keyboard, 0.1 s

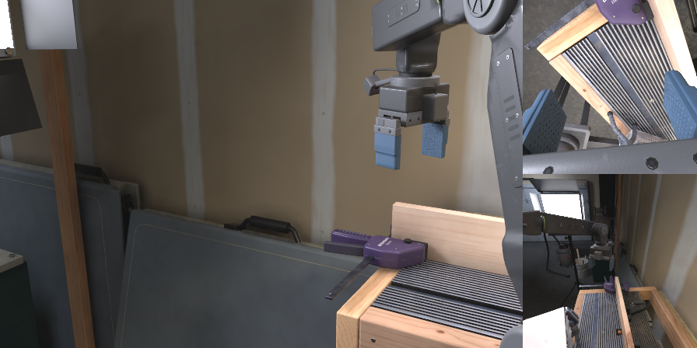R 222 207 830, 0 100 0, 80 0 60, 94. Camera 409, -1 27 96, 100 2 0

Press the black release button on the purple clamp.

> d1 f23 w2 q5
